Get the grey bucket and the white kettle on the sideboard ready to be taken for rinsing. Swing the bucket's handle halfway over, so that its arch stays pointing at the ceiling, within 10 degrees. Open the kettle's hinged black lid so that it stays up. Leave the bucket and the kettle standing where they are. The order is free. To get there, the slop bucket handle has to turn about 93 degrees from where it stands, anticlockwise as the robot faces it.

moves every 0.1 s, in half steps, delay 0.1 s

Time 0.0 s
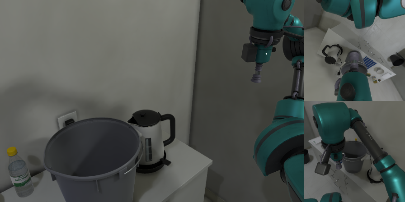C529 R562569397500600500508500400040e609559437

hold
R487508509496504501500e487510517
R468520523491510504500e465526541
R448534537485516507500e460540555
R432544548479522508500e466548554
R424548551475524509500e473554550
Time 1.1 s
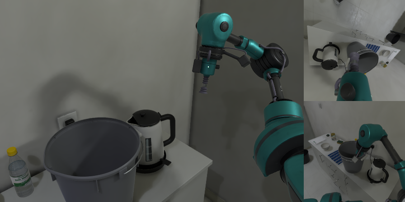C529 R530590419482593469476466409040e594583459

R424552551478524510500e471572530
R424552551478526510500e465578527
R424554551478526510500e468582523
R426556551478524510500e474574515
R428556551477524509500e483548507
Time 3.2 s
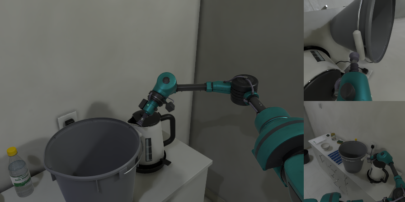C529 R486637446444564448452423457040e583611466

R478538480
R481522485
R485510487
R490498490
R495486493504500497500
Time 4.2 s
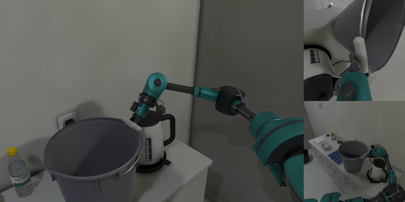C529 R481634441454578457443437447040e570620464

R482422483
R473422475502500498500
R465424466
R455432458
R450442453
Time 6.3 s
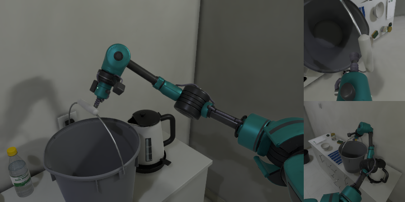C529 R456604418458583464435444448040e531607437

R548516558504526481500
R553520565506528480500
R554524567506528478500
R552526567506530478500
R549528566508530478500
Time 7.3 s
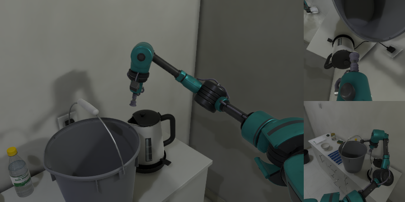C529 R484620455483598492402483492040e552612456

R539554556508528478500
R534558548506528478500
R523552532505522483500
R514542518504516489500
R505524505503508493500
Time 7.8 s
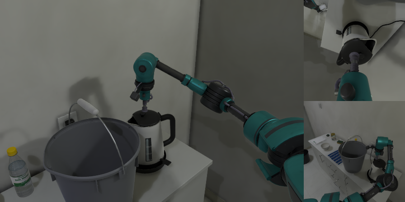C529 R492633465499600499401499513040e556614458

hold
R498500500500500500500
hold
R500502500
R500518500
R500536500502502502460
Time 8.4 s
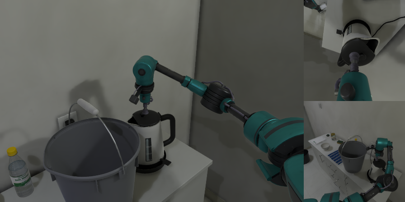C529 R492635466501600500401501515040e557615459

R500540502
R500534502500500500500
R500526500
R500520500
hold
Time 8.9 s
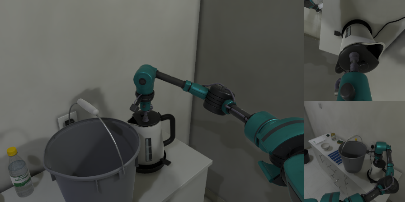C529 R492644466500600501401500516040e559618460

hold
hold
hold
hold
hold
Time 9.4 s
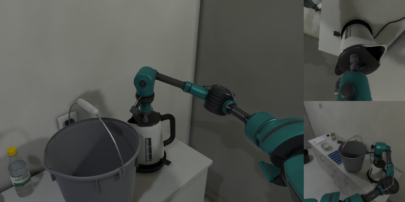C529 R492645466500600502401500516000e560618460

R500492500493500507500
R502484502491500518500
R504478501489500527500
R505478503486500531500
R507478503484500534500
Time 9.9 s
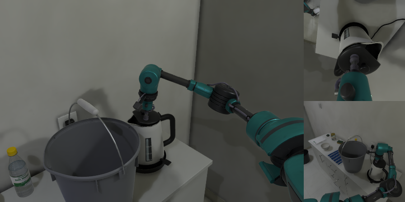C529 R493642466487599497402488516000e565618462

R509476504484500534500
R509476504485500536500
R511478504485500536500
R513480506484500534500
R514480508484498534500e566484504
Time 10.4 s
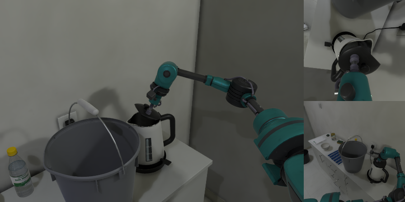C529 R495637467456589485411459519000e583612466

R516482507485498536500e561488500
R516482507485500536500
R518484507486500533500
R518486507485500536500
R520488508485500536500
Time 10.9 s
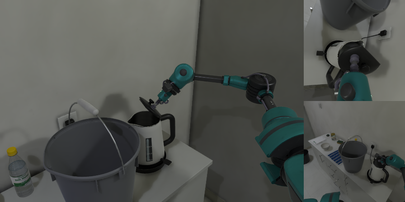C529 R499631468428564473431433526000e602610465

R520488508486500533500
R520490508486500533500
R520492508486498535500
R522494508486498535500
R520496506486500533500
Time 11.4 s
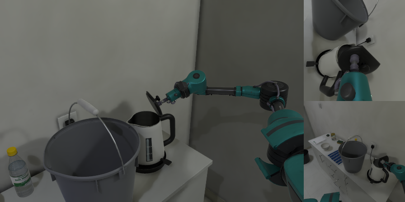C529 R505628471412533467456418536000e613621463

R517498505489500527500
R513500504491498518530
R507500503496498509500
R502500502498500502500
hold
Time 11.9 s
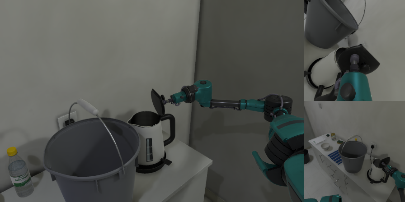C529 R508628472407513465472414542000e616629461

hold
hold
hold
hold
R511498504
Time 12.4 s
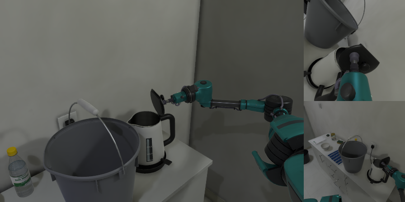C529 R508628472407513465472414542040e616629461

R527492511
R546478518
R555464522
R550454519
R540452515
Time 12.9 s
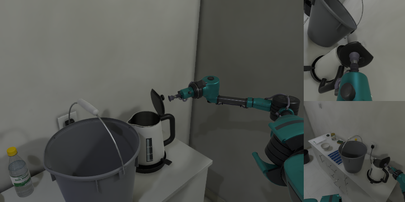C529 R517623475407513465472414542040e622627459

R522468508
hold
hold
hold
hold
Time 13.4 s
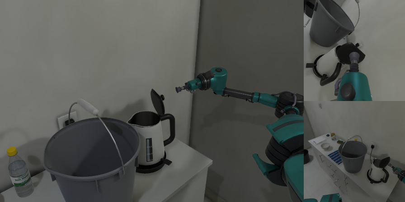C529 R523616477407513465472414542040e625624458

hold
hold
hold
hold
hold
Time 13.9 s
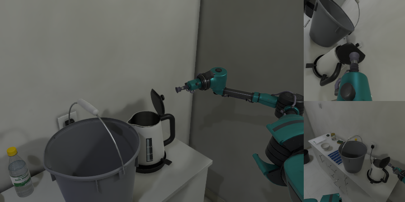C529 R523616477407513465472414542040e625624458

done
